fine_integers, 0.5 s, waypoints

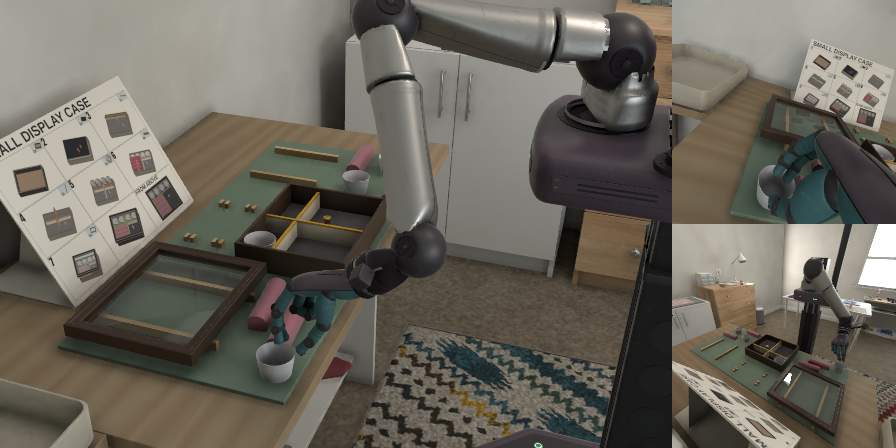R 433 385 880, 28 30 -91, 95 -20 22, 19, tips 15 29 124, 24 63 126, 6 64 125, -10 40 66, -21 39 60. Base. Camera 55 1248 1599, 30 -82 -49, -94 -34 0
43315,38519,88014,-23084,-19532,-6384,1915,1463,2938,12449,2358,6347,12552,631,6359,12549,-1003,4034,6599,-2097,3943,5969,0,0,0

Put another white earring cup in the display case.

43513,38511,84377,-23185,-19486,-6487,1915,1477,2934,12447,2356,6300,12550,625,6298,12544,-1006,4033,6596,-2065,3940,5974,7,4,0
